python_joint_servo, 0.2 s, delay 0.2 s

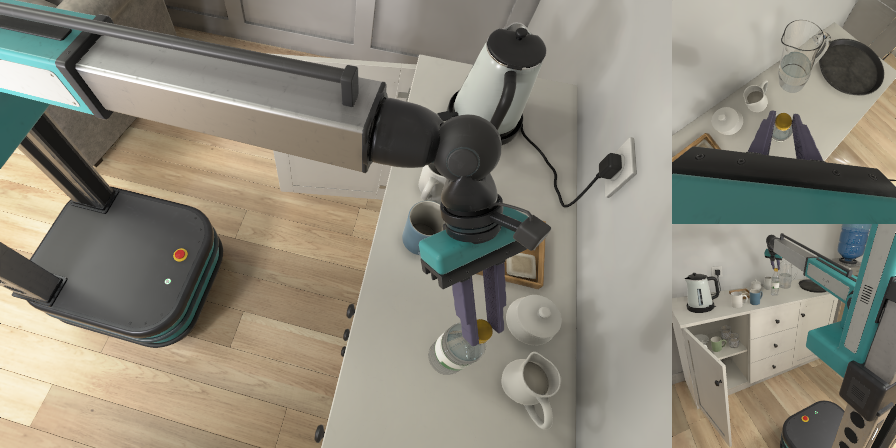R joints 4 94 344 -26 -70 49, 1010 -179 1023, 38 -44 -81, -76 -65 0, 31. Torso joints 653. Camera 840 -374 1612, -10 45 -89, 97 26 2
arm.servo_j([0.071, 1.649, 0.344, -0.454, -1.221, 0.861])
arm.gripper.move(0.031)
torso.move(0.653)

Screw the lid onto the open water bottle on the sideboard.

arm.servo_j([0.053, 1.649, 0.367, -0.518, -1.320, 1.048])
arm.gripper.move(0.021)
